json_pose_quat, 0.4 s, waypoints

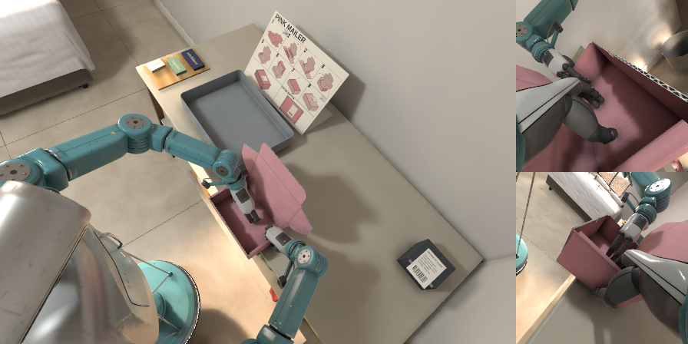R 536 -154 821, 0 10 -100, 3 99 10, 4, tips 15 40 122, 17 58 124, 4 59 123. L 535 -10 818, 15 -1 -99, 4 100 -1, 59, tips 14 -14 124, 21 -89 125, 4 -86 125. Base. Camera 304 -245 1767, 34 31 -89, 79 -60 9
{"right": {"position": [0.536, -0.154, 0.821], "rotation": [0.000, -0.014, -0.999, -0.049], "gripper": 0.004, "thumb": [0.015, 0.040, 0.122], "index": [0.017, 0.058, 0.124], "middle": [0.004, 0.059, 0.123]}, "left": {"position": [0.535, -0.010, 0.818], "rotation": [0.074, 0.018, 0.997, -0.006], "gripper": 0.059, "thumb": [0.014, -0.014, 0.124], "index": [0.021, -0.089, 0.125], "middle": [0.004, -0.086, 0.125]}, "base": [0.000, 0.000, 0.000]}

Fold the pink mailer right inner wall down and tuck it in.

{"right": {"position": [0.540, -0.155, 0.817], "rotation": [-0.001, -0.019, -1.000, 0.021], "gripper": 0.000, "thumb": [0.018, 0.057, 0.115], "index": [0.020, 0.040, 0.116], "middle": [0.004, 0.051, 0.121]}, "left": {"position": [0.531, -0.007, 0.848], "rotation": [0.072, 0.013, 0.997, -0.005], "gripper": 0.036, "thumb": [0.016, -0.028, 0.122], "index": [0.020, -0.077, 0.125], "middle": [0.004, -0.077, 0.124]}}
